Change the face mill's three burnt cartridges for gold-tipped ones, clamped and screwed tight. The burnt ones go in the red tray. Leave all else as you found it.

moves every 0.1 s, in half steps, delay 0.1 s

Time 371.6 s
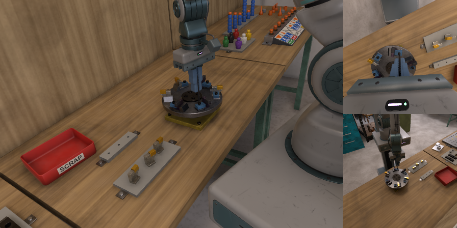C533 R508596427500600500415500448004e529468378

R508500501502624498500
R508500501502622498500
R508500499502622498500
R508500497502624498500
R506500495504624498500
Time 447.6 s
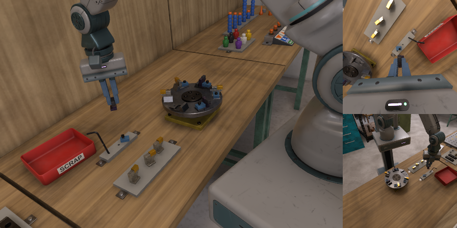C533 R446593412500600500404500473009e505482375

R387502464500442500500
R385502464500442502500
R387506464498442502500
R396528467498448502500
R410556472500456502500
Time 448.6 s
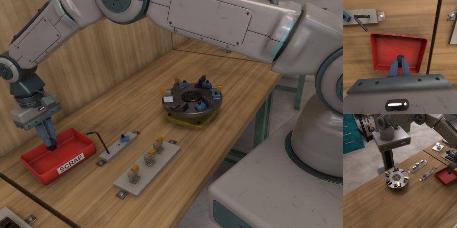C533 R404614398500600499448500415009e481521376

R502534500
R502516500
hold
hold
R500502500500500498514
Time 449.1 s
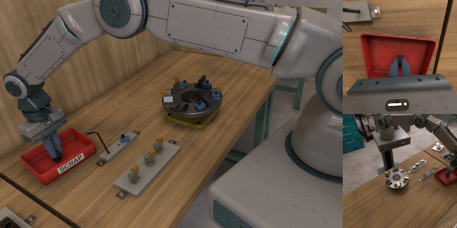C533 R404623398499600500448500415009e479525376

hold
hold
hold
R500480500
R500452500
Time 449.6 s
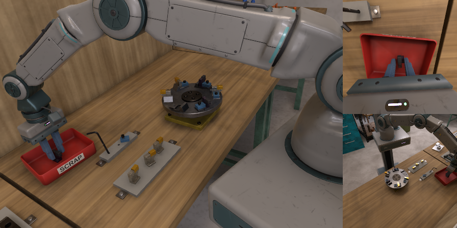C533 R404623398500600500448500415023e479526376

R500418502
R500398502
R517402493500486500503
R546426478500462500500
R577454464498438500500
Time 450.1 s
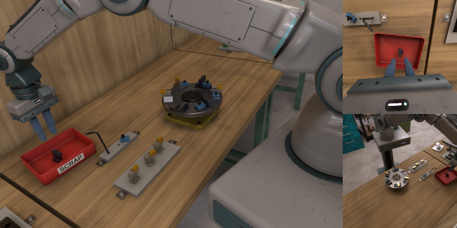C533 R405604398500600500451500413026e483513375

R596478456498424500500
R604492454498418500500
R606498453498416500500
R606498453498416500500e567434514
R606498451498416500500
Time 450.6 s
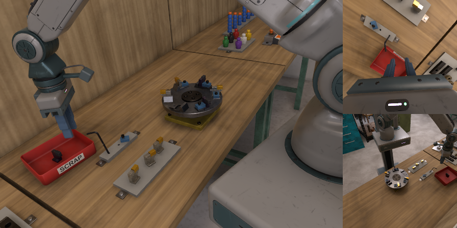C533 R428598387500600500513500401026e499489376

R606498451498418500500
R606500453498418500500
R598516456498422500500
R585542463498432500500
R558562473500454500500
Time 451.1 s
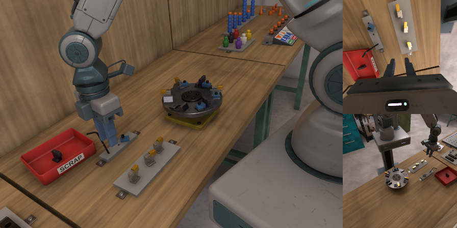C533 R455599375499600500576500435026e514476377

R529566486500478498500
R506556495
R500542500
R500524500
hold
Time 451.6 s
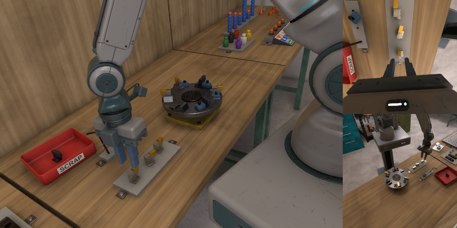C533 R462614372500600500588500453026e508481378

hold
R500500500
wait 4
R502514504500502500500
R503530506
R503536506
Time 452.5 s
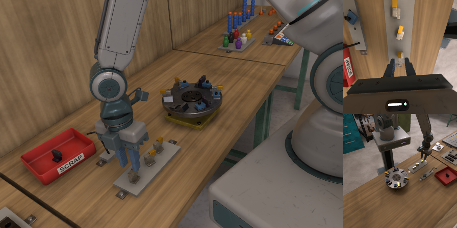C533 R462617372500600500588500452026e507482379

R502530504
R500518500
R500506500500502500473
hold
hold
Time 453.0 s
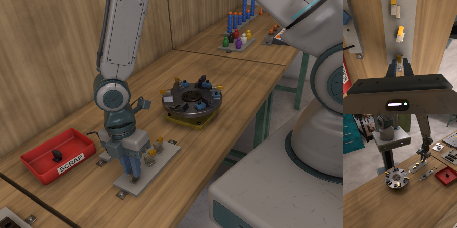C533 R463622373500600500587500451009e503486379

hold
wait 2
R500466500
R500430500
R500400502
R502392504500504500500
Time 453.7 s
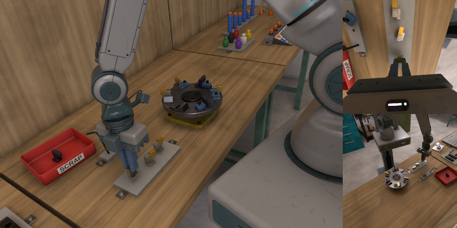C533 R462615373500600500587500451009e508482379

R507400517500524500500
R517418532500550500500
R526452546500576500500
R531482557500594498500
R535500561500602498500
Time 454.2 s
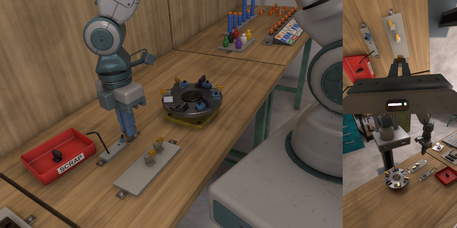C533 R466593379499600500567500426009e524469375

R535502561502604498500
R535500561502604498500
R535500559502604498500
R537500561502604498500
R537500561502604498500
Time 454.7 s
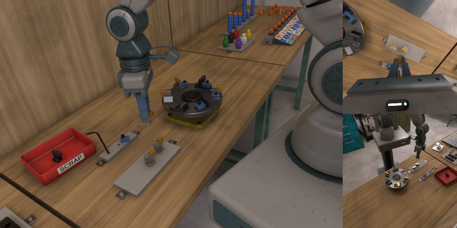C533 R475593394500600500481500402009e527467374

R535500561502604500500
R535500559502602500500
R535500561502602498500
R535500561500604498500
R535500561500604500500
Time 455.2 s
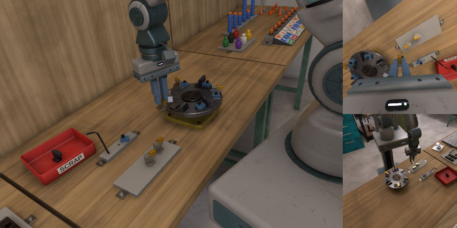C533 R484593410500600500410500456009e527467374

R537500559502604500500
R535502559502602498500
R532508555502594498500
R521522538502562498500
R511532517502530500500
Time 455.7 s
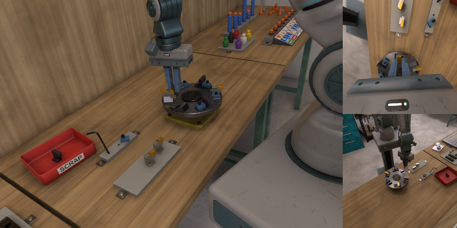C533 R493594425500600500410500544009e524470377

R504534504
R502528500500502500500
R500516498
hold
hold
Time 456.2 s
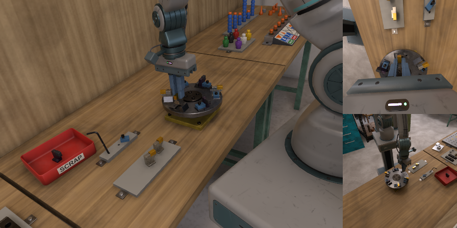C533 R494601428500600500417500556009e520474381

hold
hold
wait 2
R502504500500498500500
R502510500
R502514500500498500500
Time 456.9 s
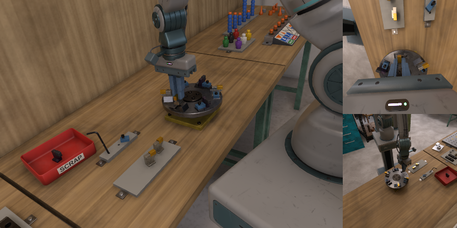C533 R494602428500600500416500555009e520474381

R500516500
R502518498
R502518498
R502514498
R502512500
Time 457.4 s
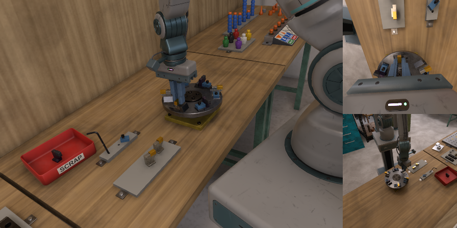C533 R494606428500600500416499554009e519476383

R502510500
hold
hold
R500500502500500500500
hold
hold
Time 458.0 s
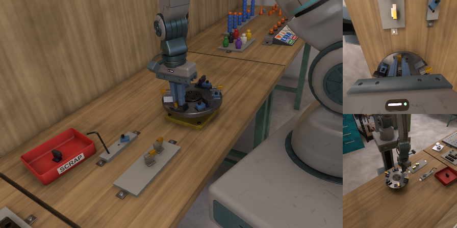C533 R494607428499600500416499554009e519476384

hold
R500500500
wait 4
R500500500500500500512
hold
hold
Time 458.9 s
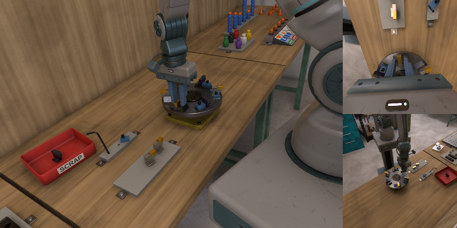C533 R494607428499600500416499554021e519476384

hold
R500486500
R498462500498502498500
R477452492498514498507
R439462481500532500500
R412482471502546500500
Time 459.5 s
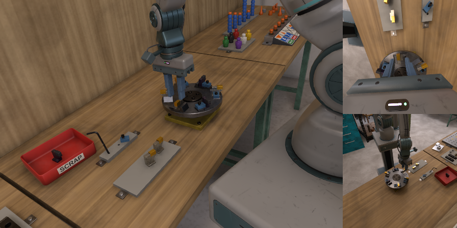C533 R491600427500600499420500560028e520474380

R400494468502552498500
R400500468502554498500
R398500467502556500500
R400506468502554500500
R402516468500552500500
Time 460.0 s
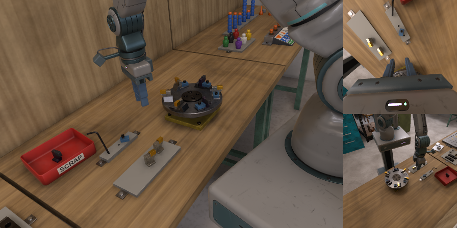C533 R465598418500600500456500590028e506479369

R418538473500544500500
R445568483500530500500
R475580492502516502500
R492570497
R500550500
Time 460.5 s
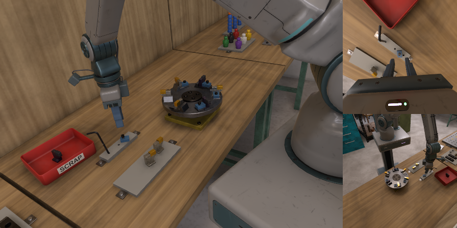C533 R450612412500600500482500598028e492492365

R500536500500500500500
R502522500
hold
R502500500
hold
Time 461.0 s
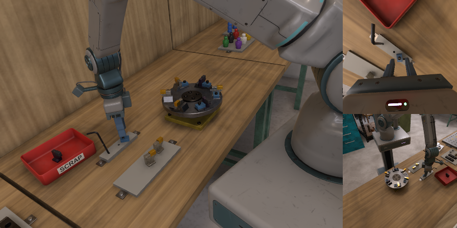C533 R450619412500600500483500598028e489497367

hold
R500500500
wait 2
R500516500
R500530498500498500500
R500536498
R500530500
